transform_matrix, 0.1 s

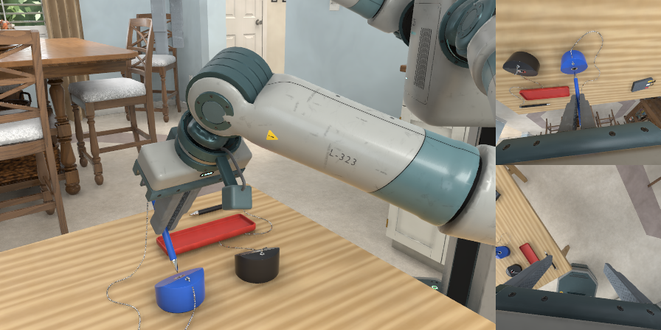R 676 83 312, 0 0 -100, 0 -100 0, 128. L 595 493 107, 43 -42 -80, 72 69 3, 8. Camera 432 1013 394, 8 -93 -36, -100 -8 -1
right matrix: 1.000 0.000 -0.002 0.676 0.000 -1.000 -0.002 0.083 -0.002 0.002 -1.000 0.312; gripper: 0.128
left matrix: -0.538 0.723 0.434 0.595 0.589 0.690 -0.420 0.493 -0.603 0.029 -0.797 0.107; gripper: 0.008

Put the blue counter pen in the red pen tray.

right matrix: 1.000 0.000 -0.001 0.676 0.000 -1.000 -0.001 0.083 -0.001 0.001 -1.000 0.312
left matrix: -0.419 0.800 0.429 0.597 0.734 0.576 -0.360 0.470 -0.535 0.164 -0.829 0.123; gripper: 0.000
